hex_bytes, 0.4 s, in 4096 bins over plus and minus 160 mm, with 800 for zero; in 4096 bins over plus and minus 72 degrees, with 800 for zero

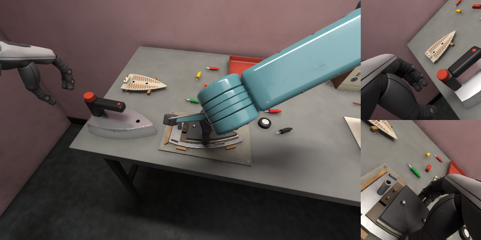R 71 370 274, 0 100 -1, 19 1 98, 67, tips 16 6 124, 24 89 125, 6 87 125. L -286 268 306, 0 100 0, -25 0 -97, 38, tips 15 -20 125, 24 -73 126, 7 -74 126. Base. Camera 1205, 0 77 63, 100 0 0

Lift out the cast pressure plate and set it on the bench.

80080080080080080082A8129567D47F47727FF7FF75C7E780080080080080080099E800800800800800800800800800800800800
